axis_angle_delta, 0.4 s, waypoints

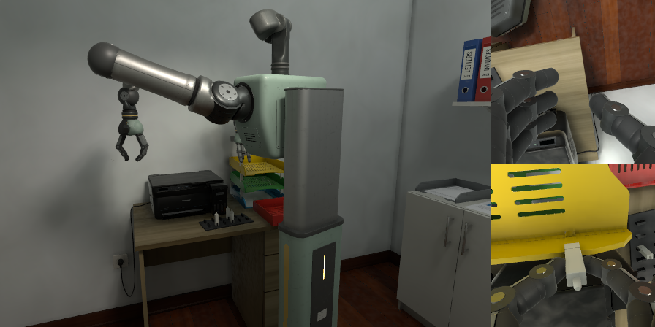R 616 -226 272, -6 3 -100, -94 32 7, 10, tips 0 -13 143, 23 81 144, 0 14 146, -23 83 144. L 448 415 376, -1 0 -100, 51 86 0, 29, tips 0 24 145, 23 -22 146, 0 -22 147, -23 -23 146. Base. Camera -790 773 582, 79 -58 -19, -59 -81 -1

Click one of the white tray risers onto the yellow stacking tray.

right position: 0.0 0.0 0.7; rotation: -0.97 -0.12 0.22 0.2; gripper: 1.3; thumb: 0.0 -0.3 0.0; index: 0.0 0.1 0.0; middle: 0.0 0.2 0.0; ring: 0.0 0.3 -0.1
left position: 0.0 0.0 0.0; thumb: 0.0 0.0 0.0; index: 0.0 0.0 0.0; middle: 0.0 0.0 0.0; ring: 0.0 0.0 0.0
base: 0.0 0.0 0.0
